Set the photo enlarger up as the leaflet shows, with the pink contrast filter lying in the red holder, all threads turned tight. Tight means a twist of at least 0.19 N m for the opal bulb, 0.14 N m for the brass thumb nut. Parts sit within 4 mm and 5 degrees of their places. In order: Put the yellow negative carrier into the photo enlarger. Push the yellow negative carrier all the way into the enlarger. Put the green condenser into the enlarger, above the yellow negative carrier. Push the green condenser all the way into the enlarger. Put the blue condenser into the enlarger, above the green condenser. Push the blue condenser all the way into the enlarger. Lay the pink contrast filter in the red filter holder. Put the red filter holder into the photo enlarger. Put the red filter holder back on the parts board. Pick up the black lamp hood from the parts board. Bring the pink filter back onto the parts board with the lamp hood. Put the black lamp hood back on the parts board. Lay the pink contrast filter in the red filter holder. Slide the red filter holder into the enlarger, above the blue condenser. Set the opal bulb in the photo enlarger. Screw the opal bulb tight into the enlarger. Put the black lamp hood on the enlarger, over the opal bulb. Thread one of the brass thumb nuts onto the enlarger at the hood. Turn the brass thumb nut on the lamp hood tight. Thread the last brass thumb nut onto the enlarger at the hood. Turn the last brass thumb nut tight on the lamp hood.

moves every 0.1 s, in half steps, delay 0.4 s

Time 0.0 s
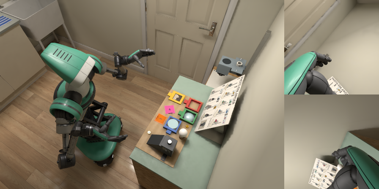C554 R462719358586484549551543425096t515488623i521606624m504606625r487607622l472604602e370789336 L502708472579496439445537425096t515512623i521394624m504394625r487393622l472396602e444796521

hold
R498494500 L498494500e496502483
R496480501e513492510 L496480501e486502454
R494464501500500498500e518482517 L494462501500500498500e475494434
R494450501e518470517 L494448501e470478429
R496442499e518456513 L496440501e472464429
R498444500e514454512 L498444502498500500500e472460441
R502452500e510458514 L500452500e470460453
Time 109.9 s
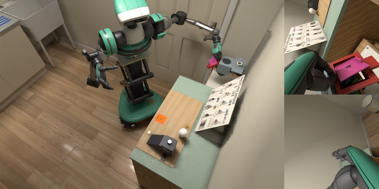C554 R454688418591484462471543414096t515488623i521606624m504606625r487607622l472604602e398765478 L654784548549583472550500587000t512455623i517449625m506455563r490457556l478458551e575731623

L505508493 B501501503
hold
L507510497500500500500
L508508499
hold
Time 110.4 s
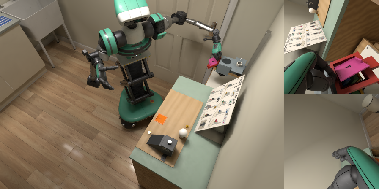C554 R455688418591484462472543414096t515488623i521606624m504606625r487607622l472604602e399765478 L654784548549583472550500587000t512455623i517449625m506455563r490457556l478458551e576731624

L508508499502500500500
hold
hold
L504502499500500500500
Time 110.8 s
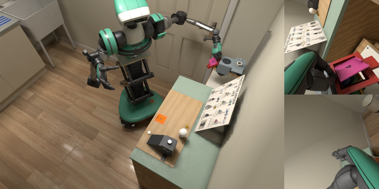C554 R455688418591484462472543414096t515488623i521606624m504606625r487607622l472604602e399765478 L654784548549583471550501587000t511455623i517449625m506455563r490457556l478458551e576731624

L504504499
hold
hold
hold
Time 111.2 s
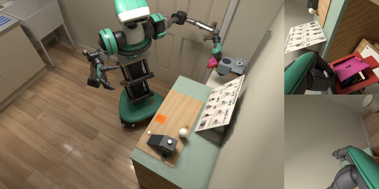C554 R455688418591484462472543414096t515488623i521606624m504606625r487607622l472604602e399765478 L654784548548583472550500587000t511455623i517449625m506455563r490457556l478458551e576731623

hold
L505504497
L505504493 B500499502
L506506487500502500500 B500499505
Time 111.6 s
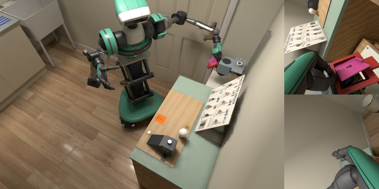C554 R456688418591484462472543414096t515488623i521606624m504606625r487607622l472604602e399765478 L654784548548583472550500586000t511455623i517449625m506455563r490457556l478458551e576731624

L506506485 B500499506
B500499504
L505506497t508469483
hold
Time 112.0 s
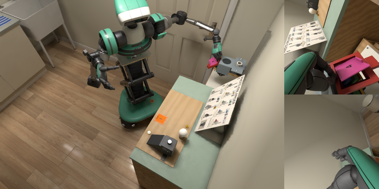C554 R456688418591484462472543414096t515488623i521606624m504606625r487607622l472604602e400765477 L654784548548583472550500587000t511455623i517449625m506455563r490457556l478458551e576731623

hold
L504504499
L508506497
hold
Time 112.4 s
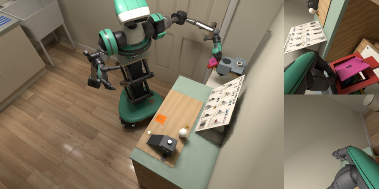C554 R457688417592484463473543414096t515488623i521606624m504606625r487607622l472604602e400765477 L654784548549583472550500587000t511455623i517449625m506455563r490457556l478458551e576730624

L506506499
hold
hold
hold
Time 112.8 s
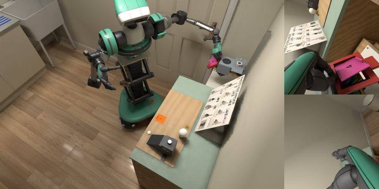C554 R457688417592484463473543414096t515488623i521606624m504606625r487607622l472604602e400765477 L654784548548583472550500587000t511454623i517449625m506455563r490457556l478458551e576730623

L503506496500500500500 B500500501
L496504485500502500500t510477487i504520486 B501502505
L488500474500504500500i503514490 B503505510
L482500467500506500500t510480489 B504507514
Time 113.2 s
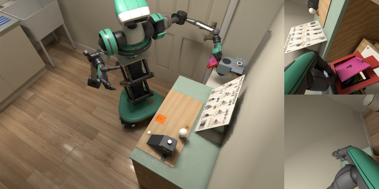C554 R457688417592484463473543414096t515488623i521606624m504606625r487607622l472604602e400765477 L654784548548583472550500587000t510453622i517450625m506455563r490457556l478458551e576730623

L484502467500506500500i503513491 B504507514
L490502474t509485493i502509495m500500498r499499499l500499499 B503505512
L492500487500502500500t507493498i501502498m500499498r499499498l500499498
Lt506501503i500494502m500499498
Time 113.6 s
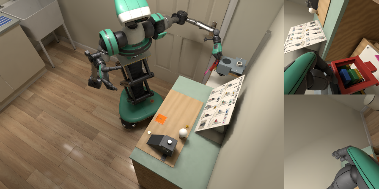C554 R460688417592484465474543413096t515488623i521606624m504606625r487607622l472604602e402765476 L654784547549583472550500587000t509445619i520465618m506454562r490457556l478458551e577730624

L496498499t505508506i499487504m500500498r500499498
Li500489503m500502501r500501501l501501502
Lm500503504r500501503l501502503
Lt505502501m500503504r500502505l501502504
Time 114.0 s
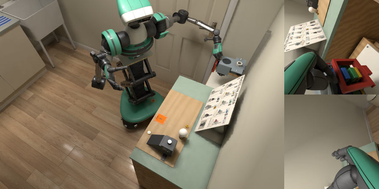C554 R468688416593484467477543413096t515488623i521606624m504606625r487607622l472604602e407765473 L655785548549583472550500587000t508447620i519463619m506453561r490456555l478457549e578729626

L500500500m500503505l501501503
Li501494503r500501503l501501503
Li501494503
Lt504503502m500501504
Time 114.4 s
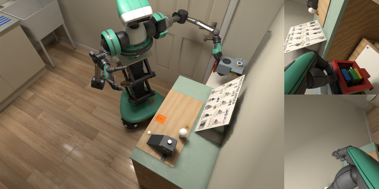C554 R467688416593484467477543413096t515488623i521606624m504606625r487607622l472604602e407765473 L655785547549583472550500587000t508452624i519457619m506454563r490457556l478459551e578729626

Lt503503502
Li501493503
L500496500t502502501
L500492500i502493503
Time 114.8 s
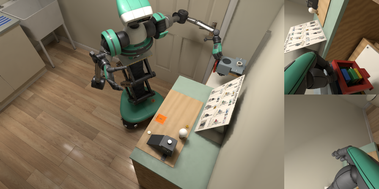C554 R467688416593484467477543413096t515488623i521606624m504606625r487607622l472604602e407765473 L655785547549583472550500587000t509451623i520457619m506455565r490458560l479460554e578729626

L500486500
L500478500t501502501
L498468500
L492460501
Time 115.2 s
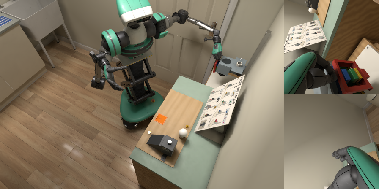C554 R467688416593484467477543413096t515488623i521606624m504606625r487607622l472604602e407765473 L655785547549583472550500587000t509452624i520456620m506455565r490458560l479460554e578729626

L484454502
L475450505t500498499
L465448505
L459448506i499501500
